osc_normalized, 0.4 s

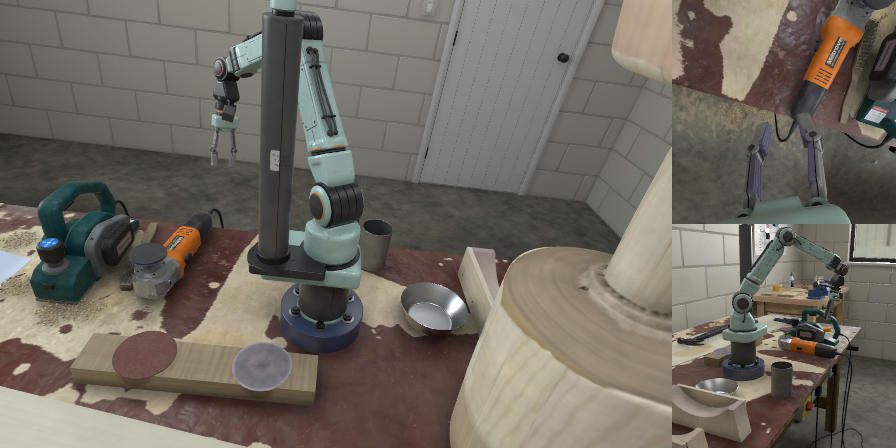R 265 265 217, -22 2 -97, -53 83 14, 30. Camera -624 23 643, 84 -4 -54, 3 -99 11

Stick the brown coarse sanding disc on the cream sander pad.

[-0.354, 0.099, -0.332, 0.173, 0.248, 0.349, 0.35]
